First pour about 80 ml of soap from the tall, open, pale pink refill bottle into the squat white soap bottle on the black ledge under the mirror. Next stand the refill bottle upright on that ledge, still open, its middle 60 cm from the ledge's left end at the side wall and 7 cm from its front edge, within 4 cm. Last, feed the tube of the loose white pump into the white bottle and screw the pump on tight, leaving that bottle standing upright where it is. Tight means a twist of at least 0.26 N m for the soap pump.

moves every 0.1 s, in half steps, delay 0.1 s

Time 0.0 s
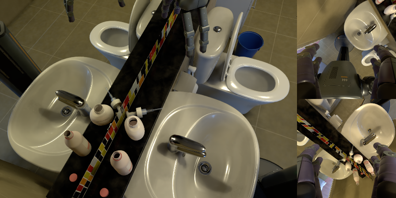C561 R522622378500600500537500407151t522413676i522587676m478587676r478413676e625567401 L576584254500600500462500593151t522588676i522412676m478412676r478588676e654530180

hold
Re503488492
Re507470483
Re508458475
Re509454471
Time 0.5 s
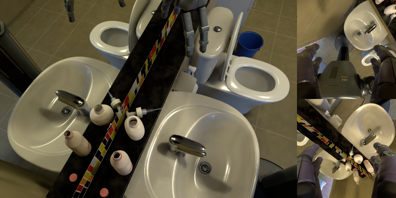C561 R522622378500600500537500407151t522413676i522587676m478587676r478413676e625564399 L576584254500600500463500593151t522588676i522412676m478412676r478588676e654530180

Re509456469
Rt500502500i500499500m500499500r500501500e507458469
R496504489498496502500t500510500i500490500m500490500r500510500e503476480
R489512472493492505500t500512500i500488500m500488500r500512500e498500500
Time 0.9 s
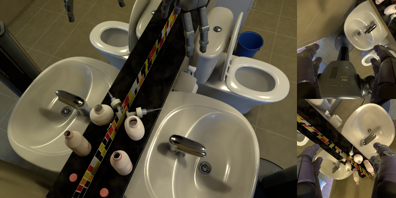C561 R522622378500600500538500407151t522414676i522586676m478586676r478414676e627554393 L576584254500600500463500593151t522588676i522412676m478412676r478588676e654530180

R477526443488484510500t500510500i500489500m500489500r500511500
R465536417483476515500t500506500i500490500m500490500r500510500
R460542398481472519500t500505500i500489500m500489500r500511500 L500500500
R460542386478470523500t500505500i500489500m500489500r500511500
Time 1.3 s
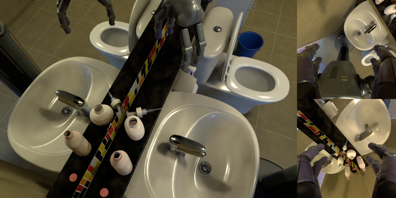C561 R515629363493599490551495414124t522428676i522570676m478570676r478430676e624557395 L576584254500600500463500593151t522588676i522412676m478412676r478588676e654530180

R461542380476470524500t500507500i500489500m500489500r500511500
R462540378475472526500t500508500i500489500m500489500r500511500
R461540380475474530500t500508500i500490500m500490500r500510500
R461538380474474532500t500508500i500496500m500496500r500504500
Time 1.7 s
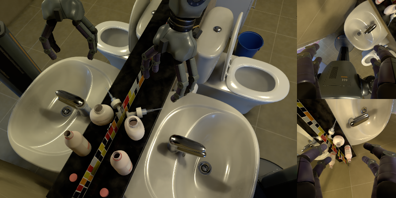C561 R506638337480593471569492428100t522437676i522556676m478556676r478444676e617568401 L576584254500600500463500593151t522588676i522412676m478412676r478588676e654530180

R459538380473478538500t500509500i500497500m500497500r500503500
R455536381472482544500t500498500
R454534387474484548500t500504500i500486499m500486499r500514499
R451530392475488555500t500503500i500499500m500499500r500501500
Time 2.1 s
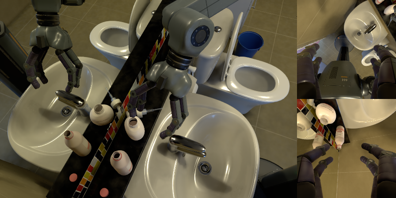C561 R496645311462578450581502441091t522442676i522552676m478552676r478448676e608581405 L576584254500600500463500593151t522588676i522412676m478412676r478588676e654530180

R451524403474494558500
R457518418476500561500t500503500
R471510444482504550500
R487504469487504530500
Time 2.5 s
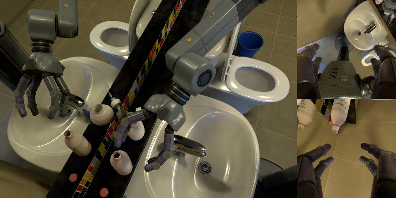C561 R486649291438547437578525442084t522448676i522551676m478551676r478449676e600593406 L576584254500600500462500593151t522588676i522412676m478412676r478588676e654530180

R497498481491504519500e483478491
R496498487493504517500e484464487
R494502489495504517500e482480489
R491502490493506517500e485506495
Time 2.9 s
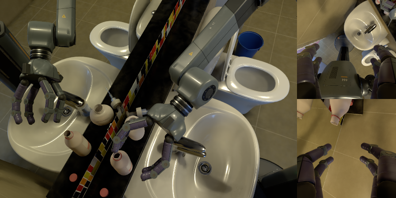C561 R484649287430533436572532439084t522448676i522551676m478551676r478449676e596590404 L576584254500600500463500593151t522588676i522412676m478412676r478588676e654530180

R492500488493506515500e484522497
R492500488491508519500e486540502
R494500485484516534500e477574502
R498500488478526545500e474614500
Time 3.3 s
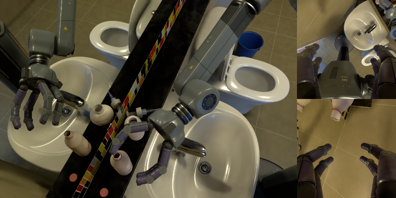C561 R481648284423519439563538433084t522448676i522551676m478551676r478449676e593594403 L576584254500600500462500593151t522588676i522412676m478412676r478588676e654530180

R505504497474536544500
R509512508472542536500
R513524516471546526500
R517538519469550513500e495650455
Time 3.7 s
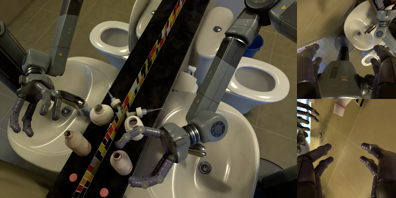C561 R482649286409485462531538413084t522448676i522551676m478551676r478448676e588621402 L576584254500600500463500593151t522588676i522412676m478412676r478588676e654530180

R519554519467552501500
R520570515467552488500
R523588508467548476500
R522598500469544466500
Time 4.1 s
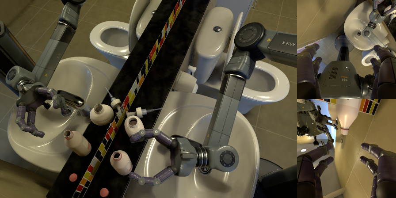C561 R485662291401484501496516401084t522448676i522551676m478551676r478448676e588652390 L576584254500600500463500593151t522588676i522412676m478412676r478588676e654530180

R526602488472538461500
R527596482476532461500e516582419
R523574482481522470500
R516548487487512480500
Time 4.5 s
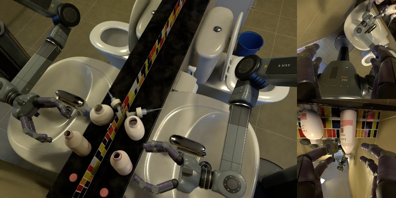C561 R491683290405513527473502404084t522448676i522551676m478551676r478448676e593673373 L576584254500600500462500593151t522588676i522412676m478412676r478588676e654530180

R509522493494506489500
hold
hold
hold
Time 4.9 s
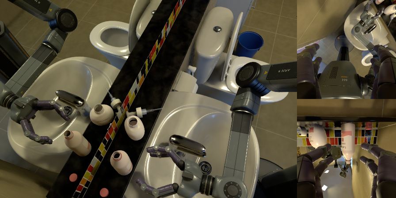C561 R493688289407521530469500405084t522448676i522551676m478551676r478448676e594678368 L576584254500600500463500593151t522588676i522412676m478412676r478588676e654530180

R492502501
R481508503
R466512507
R456516509
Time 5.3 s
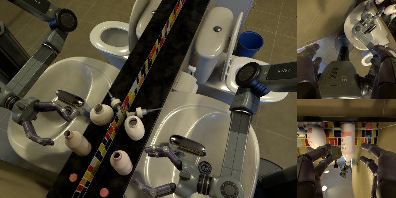C561 R490689290407521531469500405084t522448676i522551676m478551676r478448676e594678367 L576584254500600500463500593151t522588676i522412676m478412676r478588676e654530180

R451516512
R451516512
R453510512
R458506511
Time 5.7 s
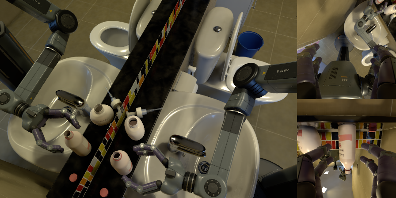C561 R479693292407521531469500405084t522448676i522551676m478551676r478448676e591677366 L576584254500600500463500593151t522588676i522412676m478412676r478588676e654530180

R463502512
R470500511
R476500508
R485500506
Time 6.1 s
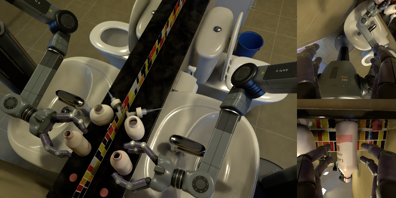C561 R472693294407521531469500405084t522448676i522551676m478551676r478448676e589676365 L576584254500600500463500593151t522588676i522412676m478412676r478588676e654530180

hold
hold
hold
hold
Rt500504500i500496500m500496500r500504500
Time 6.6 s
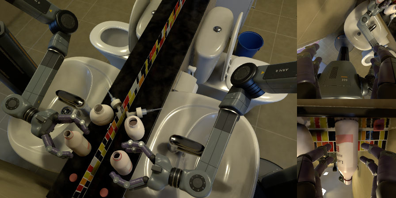C561 R470693295407521530469500405084t522448676i522551676m478551676r478448676e588676365 L576584254500600500463500593151t522588676i522412676m478412676r478588676e654530180

Rt500512500i500488500m500488500r500512500
Rt500512500
Rt500512500i500488500m500488500r500512500
Rt500503499i500497499m500497499r500503499
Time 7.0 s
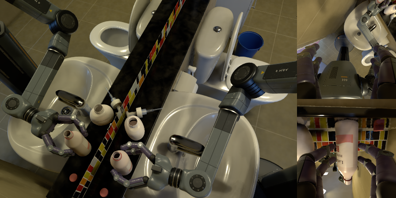C561 R470693295407521530469500405062t522460676i522541676m478541676r478459676e588676365 L576584254500600500463500593151t522588676i522412676m478412676r478588676e654530180

Rt500507498i500489498m500490498r500510498
Rt500512496i500481495m500481495r500518495
Rt500516496i500475494m500476494r500523494
hold
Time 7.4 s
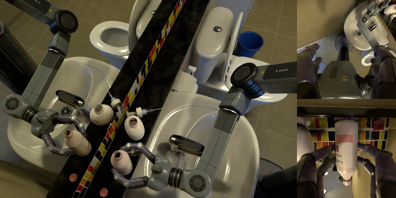C561 R470693295407521530469500405054t522464675i522538676m478537675r478463675e588676365 L576584254500600500463500593151t522588676i522412676m478412676r478588676e654530180

Ri500476494
hold
hold
hold
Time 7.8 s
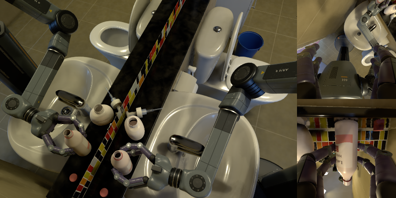C561 R470693295407521530469500405054t522464675i522537676m478537675r478464675e588676365 L576584254500600500463500593151t522588676i522412676m478412676r478588676e654530180

hold
hold
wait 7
R500498500
R500492500
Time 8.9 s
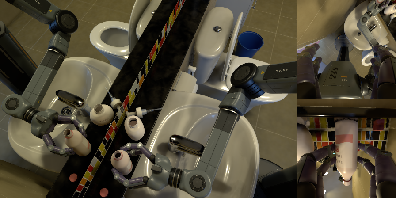C561 R470693295407521530469500405054t522464675i522537676m478537675r478464675e588676365 L576584254500600500463500593151t522588676i522412676m478412676r478588676e654530180

R500486500
R500476502498502502500e493494503
R499470504495504503500e492494501
R497472506489508504500
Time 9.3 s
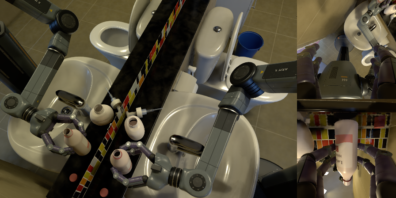C561 R470690295407521531468499405054t522464675i522537676m478537675r478464675e587676365 L576584254500600500463500593151t522588676i522412676m478412676r478588676e654530180

R496478512483514505500
R493488515479518507500
R491494519476520508500
R491496517474522510500
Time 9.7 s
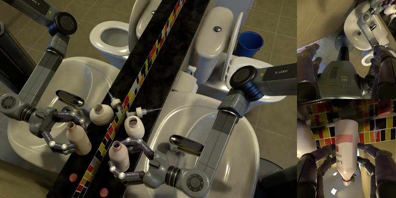C561 R469687298410522538458485410054t522464675i522537676m478537675r478463675e587677363 L576584254500600500463500593151t522588676i522412676m478412676r478588676e654530180

R492496521474522510500
R495496519474520508500
R495496519474520508500
R497494516474516512500
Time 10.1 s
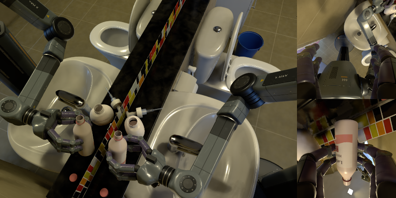C561 R467687303415525547447465423054t522464675i522537676m478536675r478463675e587680357 L576584254500600500463500593151t522588676i522412676m478412676r478588676e654530180

R500492514473510514500
R504492515471504513500
R506490513469502515500
R508488512469500517500
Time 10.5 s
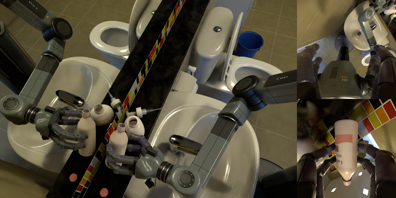C561 R467686306416527547446445436054t522464675i522537676m478536675r478463675e590682355 L576584254500600500463500593151t522588676i522412676m478412676r478588676e654530180

R507488507471500517500
R505488507473500516500e517500517
R503488505475500514500e514498514
R502492502480500511500e511500510
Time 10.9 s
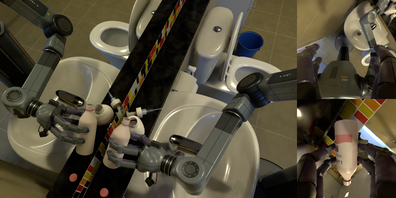C561 R468683308413526542454426451054t522464675i522537676m478536675r478463675e594683359 L576584254500600500463500593151t522588676i522412676m478412676r478588676e654530180

R502492502487500508500
hold
hold
hold
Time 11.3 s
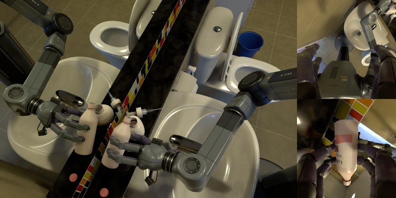C561 R468682308412526539458420457054t522464675i522537676m478536675r478463675e596683360 L576584254500600500463500593151t522588676i522412676m478412676r478588676e654530180

R505504497491500505500
R505510497484500510500
R503508496482500509500
R499504496482500509500
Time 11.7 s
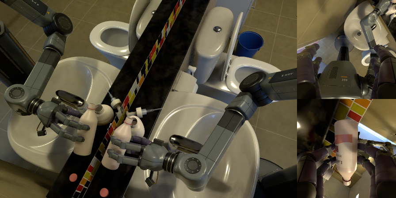C561 R468684308411525538461416463054t522464675i522537676m478536675r478463675e598684361 L576584254500600500463500593151t522588676i522412676m478412676r478588676e654530180

R499502496480500511500
R499504494480500511500t500518495i500474493m500475493r500525493
R501502494482500509500
R501502496484500510500
